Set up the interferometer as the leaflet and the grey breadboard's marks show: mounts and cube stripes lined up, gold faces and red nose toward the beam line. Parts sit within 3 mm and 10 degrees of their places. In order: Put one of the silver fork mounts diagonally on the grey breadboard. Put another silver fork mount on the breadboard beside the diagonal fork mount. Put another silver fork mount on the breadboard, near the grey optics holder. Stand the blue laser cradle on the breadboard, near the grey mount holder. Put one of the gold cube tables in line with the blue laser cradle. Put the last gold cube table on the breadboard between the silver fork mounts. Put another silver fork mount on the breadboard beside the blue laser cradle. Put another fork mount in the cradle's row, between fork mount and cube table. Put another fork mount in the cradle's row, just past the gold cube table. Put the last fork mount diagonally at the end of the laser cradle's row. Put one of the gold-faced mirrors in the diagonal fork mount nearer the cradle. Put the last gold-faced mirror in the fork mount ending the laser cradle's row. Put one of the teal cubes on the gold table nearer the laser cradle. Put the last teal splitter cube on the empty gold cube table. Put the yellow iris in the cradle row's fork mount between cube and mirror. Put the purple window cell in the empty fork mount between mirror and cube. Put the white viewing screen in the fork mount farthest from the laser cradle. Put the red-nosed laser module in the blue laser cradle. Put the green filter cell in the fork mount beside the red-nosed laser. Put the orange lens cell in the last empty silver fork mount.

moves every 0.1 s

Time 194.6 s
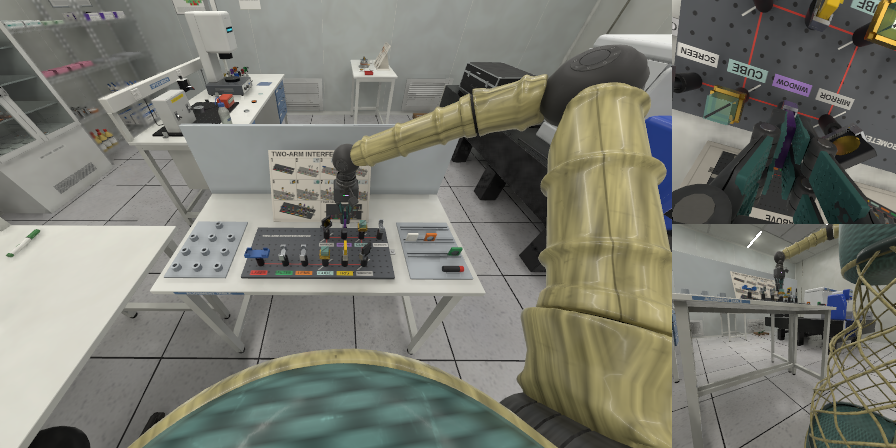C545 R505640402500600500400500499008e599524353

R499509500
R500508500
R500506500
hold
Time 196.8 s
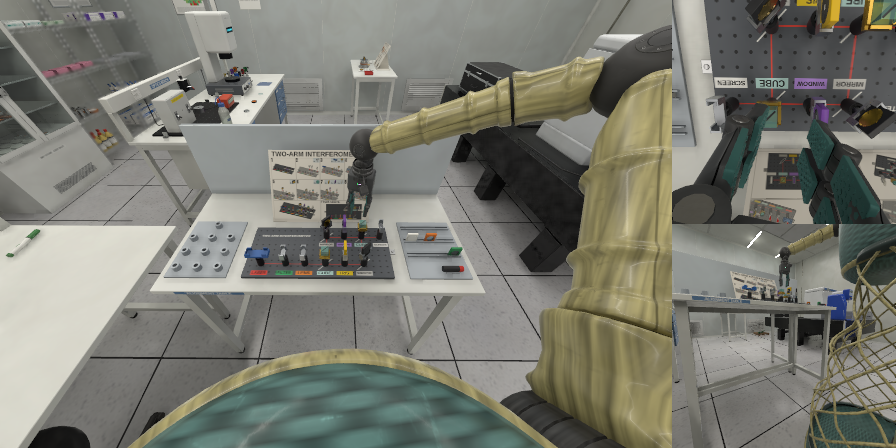C545 R519628401500600500405500531040e611517344

R531504498500519500500e521499487
R531504497500518499500e521499486
R531503497500518499500
R532503498500519500500
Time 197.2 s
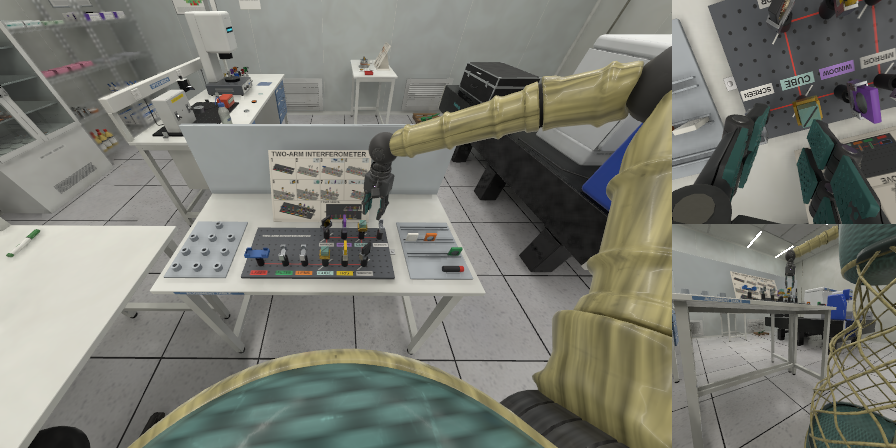C545 R533630400500600500417500556040e620517338

R531503498500519500500
R531503498500519500500
R531503498500518499500e518502486
R531503498500518499500
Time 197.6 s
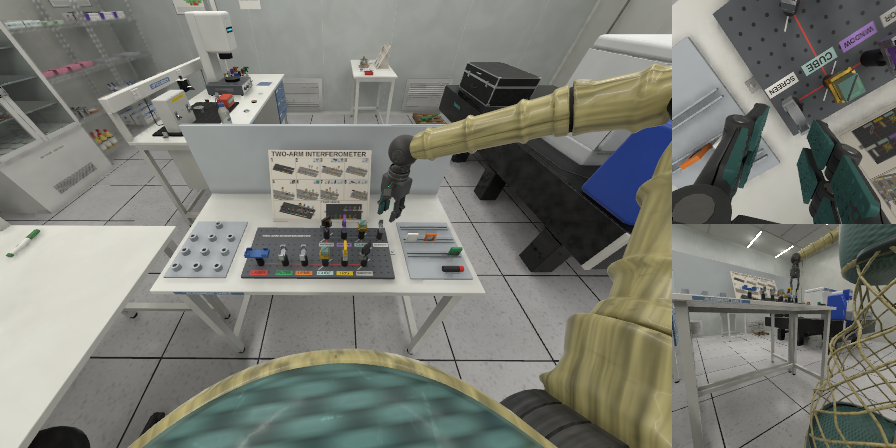C545 R546632400500600500437499577040e628517331

R531503498499519500500
R532503498499519500500
R531503498500519499500e518503485
R530507497500518499500
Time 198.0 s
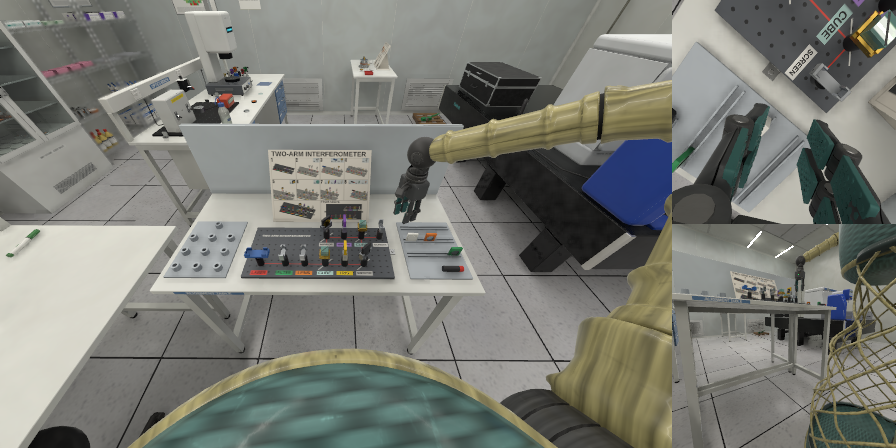C545 R560633399500600500461500592040e636518325

R529511498500518500500
R523516499500518500500
R517522499500518499500
R510526499500516499500e499507505
